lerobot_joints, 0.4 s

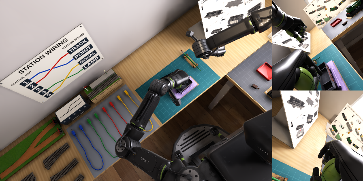R joints 107 27 -126 102 -95 97 -20, 457 -234 896, 1 -4 -100, 2 -100 4, 14, tips 17 26 106, 17 68 108, 6 43 74, -10 40 66, -22 39 59. L joints 52 30 -68 102 79 -50 -28, 418 -39 850, 3 -23 -97, -9 97 -23, 0, tips 21 -44 80, 17 -47 124, 6 -43 74, -10 -40 66, -22 -39 60. Torso joints 402. Base. Camera 151 237 1825, 36 -4 -93, -51 -84 -16
{"right_j1.pos": 106.6, "right_j2.pos": 27.3, "right_j3.pos": -125.9, "right_j4.pos": 102.5, "right_j5.pos": -95.3, "right_j6.pos": 96.8, "right_j7.pos": -20.2, "right_grip.pos": 15, "right_thumb_x.pos": 17.1, "right_thumb_y.pos": 26.2, "right_thumb_z.pos": 106.5, "right_index_x.pos": 17.4, "right_index_y.pos": 67.8, "right_index_z.pos": 107.6, "right_middle_x.pos": 6.3, "right_middle_y.pos": 43.4, "right_middle_z.pos": 74.2, "right_ring_x.pos": -10.0, "right_ring_y.pos": 40.0, "right_ring_z.pos": 65.9, "right_little_x.pos": -21.5, "right_little_y.pos": 38.6, "right_little_z.pos": 59.3, "left_j1.pos": 51.9, "left_j2.pos": 30.1, "left_j3.pos": -67.6, "left_j4.pos": 101.8, "left_j5.pos": 79.2, "left_j6.pos": -50.2, "left_j7.pos": -27.8, "left_grip.pos": 0, "left_thumb_x.pos": 21.1, "left_thumb_y.pos": -44.2, "left_thumb_z.pos": 80.3, "left_index_x.pos": 17.3, "left_index_y.pos": -47.2, "left_index_z.pos": 124.3, "left_middle_x.pos": 6.2, "left_middle_y.pos": -43.5, "left_middle_z.pos": 74.3, "left_ring_x.pos": -10.3, "left_ring_y.pos": -40.0, "left_ring_z.pos": 66.1, "left_little_x.pos": -22.2, "left_little_y.pos": -38.7, "left_little_z.pos": 59.9, "t1.pos": 401.6, "forward.pos": 0.0, "left.pos": 0.0, "turn_left.pos": 0.0}

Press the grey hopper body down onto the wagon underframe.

{"right_j1.pos": 106.6, "right_j2.pos": 27.3, "right_j3.pos": -125.9, "right_j4.pos": 102.5, "right_j5.pos": -95.2, "right_j6.pos": 96.8, "right_j7.pos": -20.2, "right_grip.pos": 15, "right_thumb_x.pos": 17.0, "right_thumb_y.pos": 26.7, "right_thumb_z.pos": 106.5, "right_index_x.pos": 17.4, "right_index_y.pos": 67.4, "right_index_z.pos": 107.5, "right_middle_x.pos": 6.3, "right_middle_y.pos": 43.5, "right_middle_z.pos": 74.4, "right_ring_x.pos": -10.0, "right_ring_y.pos": 39.9, "right_ring_z.pos": 66.0, "right_little_x.pos": -21.2, "right_little_y.pos": 38.5, "right_little_z.pos": 59.2, "left_j1.pos": 50.7, "left_j2.pos": 29.8, "left_j3.pos": -68.0, "left_j4.pos": 100.7, "left_j5.pos": 78.9, "left_j6.pos": -49.2, "left_j7.pos": -29.2, "left_grip.pos": 0, "left_thumb_x.pos": 21.1, "left_thumb_y.pos": -44.3, "left_thumb_z.pos": 80.4, "left_index_x.pos": 17.0, "left_index_y.pos": -47.8, "left_index_z.pos": 124.8, "left_middle_x.pos": 6.1, "left_middle_y.pos": -43.8, "left_middle_z.pos": 74.0, "left_ring_x.pos": -10.3, "left_ring_y.pos": -40.0, "left_ring_z.pos": 66.0, "left_little_x.pos": -21.7, "left_little_y.pos": -39.0, "left_little_z.pos": 60.1, "t1.pos": 401.7, "forward.pos": 0.0, "left.pos": 0.0, "turn_left.pos": 0.0}
